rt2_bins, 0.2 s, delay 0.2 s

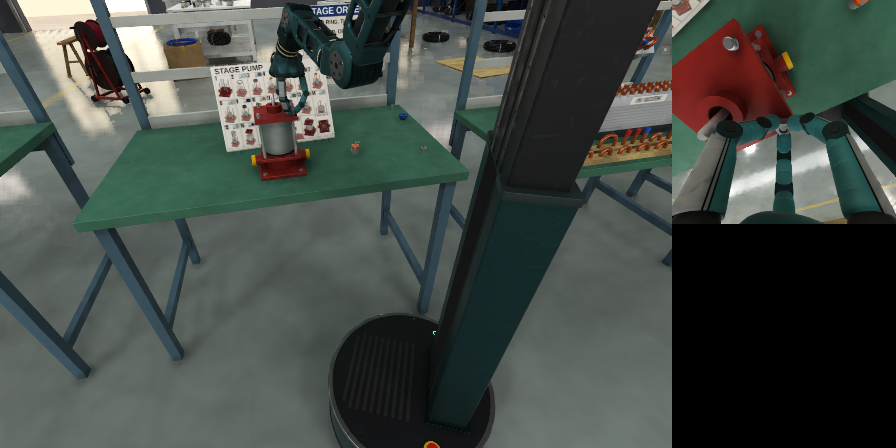R 449 -347 990, -2 2 -100, -85 53 3, 12, tips 0 -15 152, 12 7 151, -13 7 152. Base. Camera 64 584 1328, 21 -76 -62, -97 -25 -3

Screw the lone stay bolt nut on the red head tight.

0 128 128 128 128 128 133 231 128 126 129 131 130 129 124 130 130 128 128 128
